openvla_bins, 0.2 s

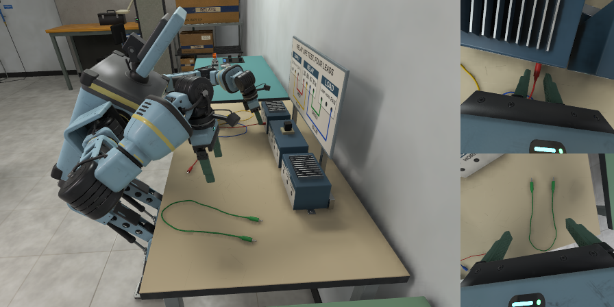R -43 30 741, 20 84 50, -13 53 -84, 110. L 142 -159 1307, 37 78 50, 5 52 -85, 28. Base. Camera 1467, -3 -85 -53

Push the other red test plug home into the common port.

128 128 128 128 128 128 255 113 124 110 128 136 134 64 128 128 128
